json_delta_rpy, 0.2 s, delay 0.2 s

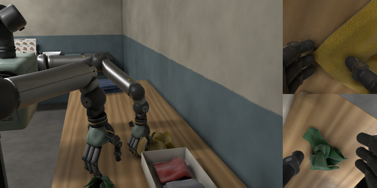R 408 -360 200, 13 0 -99, -81 -57 -10, 79, tips 0 -49 145, 23 47 147, 0 48 147, -23 47 147. L 596 22 21, -1 0 -100, 93 37 -1, 46, tips 0 32 145, 23 -31 147, 0 -31 147, -23 -31 147. Base. Camera 377 -1132 674, 18 94 -29, 98 -19 0

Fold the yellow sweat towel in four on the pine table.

{"left": {"position": {"x": 0.3, "y": 0.0, "z": -1.9}, "grip": 0.37}}
